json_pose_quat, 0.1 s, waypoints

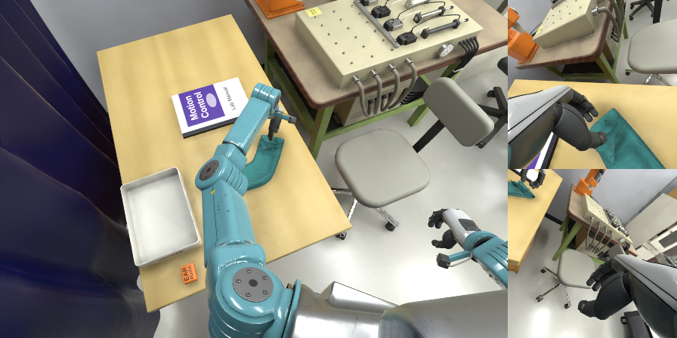R 400 -132 888, 0 0 -100, 99 17 0, 31, tips 15 24 124, 21 70 125, 4 70 125. L 609 375 801, -31 -2 -95, -95 -5 31, 32, tips 15 -23 124, 21 -70 125, 4 -70 125. Base. Camera 76 216 1616, 41 19 -89, 35 -93 -3
{"right": {"position": [0.400, -0.132, 0.888], "rotation": [0.002, 0.645, 0.764, 0.000], "gripper": 0.031, "thumb": [0.015, 0.024, 0.124], "index": [0.021, 0.070, 0.125], "middle": [0.004, 0.070, 0.125]}, "left": {"position": [0.609, 0.375, 0.801], "rotation": [0.116, 0.718, -0.678, -0.107], "gripper": 0.032, "thumb": [0.015, -0.023, 0.124], "index": [0.021, -0.070, 0.125], "middle": [0.004, -0.070, 0.125]}, "base": [0.000, 0.000, 0.000]}

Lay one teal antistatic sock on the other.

{"right": {"position": [0.401, -0.132, 0.888], "thumb": [0.015, 0.024, 0.125], "index": [0.021, 0.069, 0.126]}, "left": {"position": [0.612, 0.376, 0.778], "rotation": [0.111, 0.717, -0.680, -0.106]}}
